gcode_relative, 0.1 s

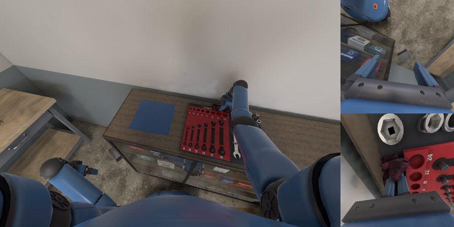R 670 -401 1034, 6 19 -98, -96 27 -1, 10. L 277 450 1003, 12 0 -99, 0 100 0, 94. Base. Camera 102 -3 1743, 60 -3 -80, -5 -100 0

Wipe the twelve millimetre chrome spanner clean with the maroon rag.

T1 G91 G1 X2.9 Y11.8 Z0.0 A0.0 B0.0 C0.0 S5.7
